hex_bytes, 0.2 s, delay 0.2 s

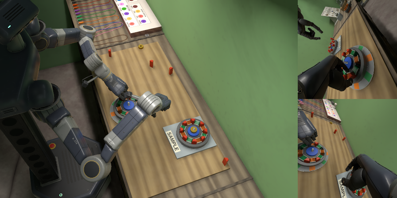R 37 1013 724, 0 100 1, 42 0 91, 12, tips 15 28 124, 15 67 125, 7 43 74, -10 40 66, -21 39 60. L -136 1132 904, 25 94 23, -68 -1 74, 10, tips 15 -30 124, 15 -66 125, 6 -43 73, -10 -40 64, -21 -39 58. Base. Camera 2011, 0 79 62, 100 0 0

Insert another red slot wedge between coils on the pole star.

800800800800800800E0380080080080080080080080080080080080080080080080D802801800800800FFF7FF7DF800801829802800800800800800800800800800800800800
